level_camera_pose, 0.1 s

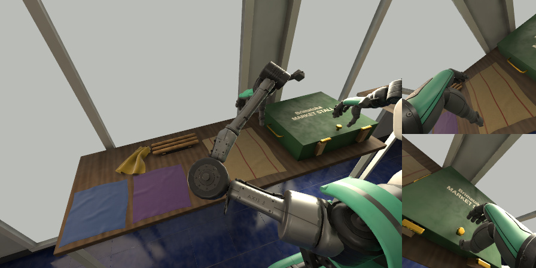R 591 537 690, -2 100 7, -29 -7 95, 54, tips 15 13 124, 21 82 126, 4 81 125, -12 82 122, -27 84 109. L 168 416 604, 0 100 0, 29 0 -96, 96, tips 15 12 123, 21 -106 124, 4 -106 125, -13 -107 122, -28 -104 102. Base. Camera 700, -5 63 77, 100 8 0
R648634423498600507471493595054t500500500i500500500m500500500r500500500l500500500 L542604401500600500529500404096t500500500i500500500m500500500r500500500l500500500 B500500500

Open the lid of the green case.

R648636423498600507471493595048t500505500i500496500m500495500r500495500l500496500
